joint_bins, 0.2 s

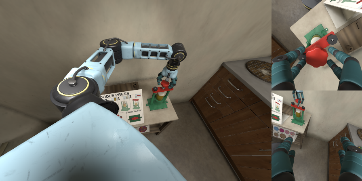R joints 0 59 29 110 -74 85 -153, 456 -335 453, 45 68 -58, 89 -33 31, 112, tips 19 -66 131, 19 66 131, -19 66 131, -19 -66 131. L joints 80 48 -83 95 -97 90 160, 505 218 290, 0 0 -100, -40 92 0, 54, tips 18 35 131, 19 -35 131, -19 -35 131, -19 35 131. Torso joints 863. Base. Head 49 54. Camera 102 54 753, 38 44 -81, 75 -66 0

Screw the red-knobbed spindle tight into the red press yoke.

128 128 128 128 128 128 128 255 128 128 128 128 128 128 128 128 128 128 128 128 128 128 128 128 128 128 128 124 128 128 128 128 128 128 128 128 128 128 128 128 128 128 128 128 128 128
